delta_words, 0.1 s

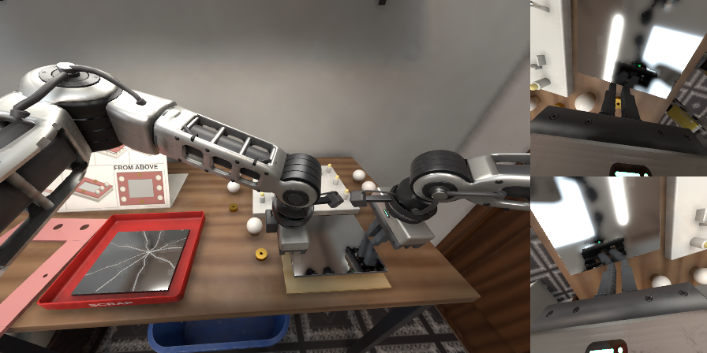R 253 356 254, -1 98 20, -5 -20 98, 10. L 44 355 243, -2 98 20, 5 20 -98, 10. Base. Head 6 36. Camera 1179, 0 58 81, 100 0 0

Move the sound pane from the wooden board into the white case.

R left 8 up 24 near 1 ccw 1 tipleft 2 L right 9 up 25 cw 1 tipright 2 B500500500
